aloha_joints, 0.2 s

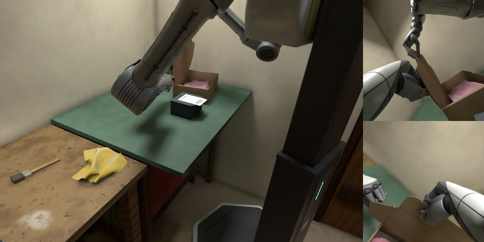R joints 28 19 -26 117 23 -84 17, 636 -99 1108, 14 8 -99, 86 48 16, 0, tips 17 42 134, 25 54 136, 6 55 135, -11 56 132. L joints 19 33 -55 94 9 8 26, 586 11 973, 41 -62 -67, -37 56 -74, 0, tips 18 -46 134, 18 -56 136, 7 -47 71, -11 -45 63. Torso joints 915. Base. Camera -305 725 1350, 65 -58 -50, -65 -76 3
[0.336, 0.581, -0.968, 1.642, 0.153, 0.133, 0.451, 0.00, 0.018, -0.046, 0.134, 0.018, -0.056, 0.136, 0.007, -0.047, 0.071, -0.011, -0.045, 0.063, 0.493, 0.335, -0.447, 2.045, 0.399, -1.470, 0.294, 0.00, 0.017, 0.042, 0.134, 0.025, 0.054, 0.136, 0.006, 0.055, 0.135, -0.011, 0.056, 0.132, 0.915, 0.000, 0.000, 0.000]

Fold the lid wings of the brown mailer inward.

[0.288, 0.545, -0.933, 1.669, 0.124, 0.092, 0.422, 0.00, 0.020, -0.066, 0.126, 0.022, -0.034, 0.127, 0.007, -0.048, 0.070, -0.011, -0.045, 0.063, 0.494, 0.335, -0.448, 2.045, 0.395, -1.471, 0.297, 0.00, 0.020, 0.078, 0.115, 0.019, 0.034, 0.126, 0.005, 0.047, 0.131, -0.011, 0.048, 0.128, 0.915, 0.000, 0.000, 0.000]
